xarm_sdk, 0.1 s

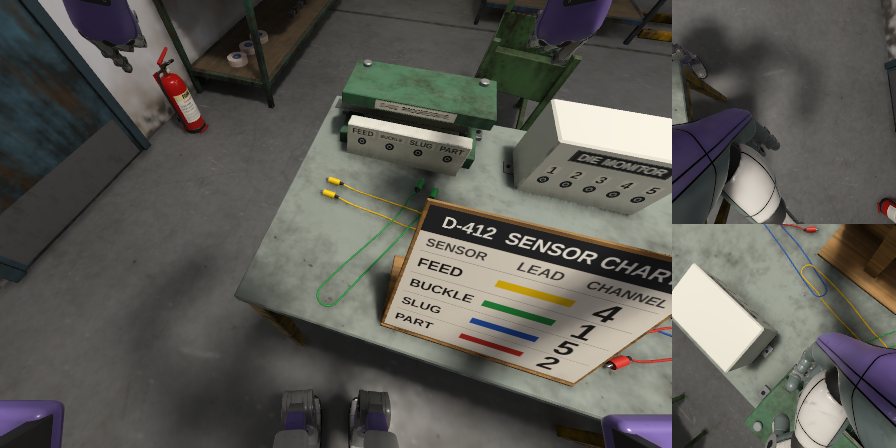R 592 -314 320, 80 -31 -51, -56 -13 -82, 15, tips 17 25 106, 17 68 108, 6 43 74, -10 40 66. L 593 314 319, 80 31 -51, 57 -13 81, 72, tips 15 12 123, 15 -106 124, 6 -43 74, -10 -40 66. Base. Head 0 59. Camera 150 0 488, 51 0 -86, 0 -100 0
right.set_servo_cartesian([591.8, -314.3, 319.8, -121.9, -16.1, -101.4])
right.set_gripper_position(137)
right.move_thumb(17.0, 25.3, 106.2)
right.move_index(17.1, 68.3, 107.8)
right.move_middle(6.0, 43.2, 74.1)
right.move_ring(-10.1, 40.4, 66.0)
left.set_servo_cartesian([593.0, 314.4, 319.3, 122.1, -16.2, 101.4])
left.set_gripper_position(636)
left.move_thumb(15.2, 12.3, 123.0)
left.move_index(15.5, -105.6, 123.8)
left.move_middle(6.1, -43.5, 74.1)
left.move_ring(-9.7, -40.5, 66.0)
base.move(0.0, 0.0, 0.0)
head.move(0.1, 59.1)

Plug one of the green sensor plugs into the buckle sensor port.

right.set_servo_cartesian([588.8, -309.1, 311.6, -122.9, -16.3, -100.1])
right.set_gripper_position(184)
right.move_thumb(16.0, 19.3, 106.2)
right.move_index(16.0, 74.3, 107.8)
right.move_middle(5.9, 43.3, 75.0)
right.move_ring(-10.1, 40.2, 65.2)
left.set_servo_cartesian([592.9, 314.5, 319.1, 122.1, -16.2, 101.4])
left.move_thumb(15.1, 12.0, 123.1)
left.move_index(15.7, -105.7, 124.2)
left.move_middle(6.1, -43.5, 74.0)
left.move_ring(-9.7, -40.5, 65.9)
base.move(-0.2, 0.2, 0.0)
